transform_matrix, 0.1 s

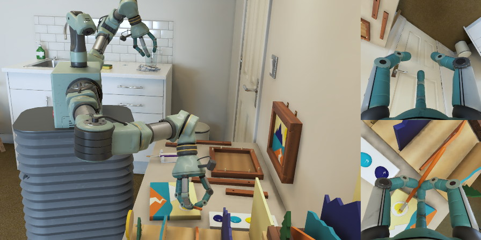R 334 -582 67, 0 -49 -87, -100 1 0, 4, tips 0 -15 133, 6 5 132, -6 5 132. L 333 279 392, 40 8 -91, -70 67 -24, 47, tips 0 32 147, 27 -16 146, -27 -16 146. Base. Camera 95 -1354 593, 23 92 -31, 97 -23 4
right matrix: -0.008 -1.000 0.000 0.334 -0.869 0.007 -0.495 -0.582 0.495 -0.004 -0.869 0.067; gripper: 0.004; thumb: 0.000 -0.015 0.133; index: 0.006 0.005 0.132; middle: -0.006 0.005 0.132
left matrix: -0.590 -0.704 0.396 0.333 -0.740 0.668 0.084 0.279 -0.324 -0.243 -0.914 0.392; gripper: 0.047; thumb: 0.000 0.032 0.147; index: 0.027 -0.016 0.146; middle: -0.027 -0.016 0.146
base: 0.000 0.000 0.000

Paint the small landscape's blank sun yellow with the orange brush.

right matrix: -0.009 -1.000 0.000 0.343 -0.870 0.008 -0.494 -0.582 0.494 -0.005 -0.870 0.068; gripper: 0.000; thumb: 0.000 -0.010 0.130; index: 0.003 0.002 0.129; middle: -0.002 0.001 0.129
left matrix: -0.590 -0.704 0.396 0.333 -0.739 0.668 0.084 0.279 -0.324 -0.243 -0.914 0.392; index: 0.027 -0.016 0.147; middle: -0.027 -0.016 0.147
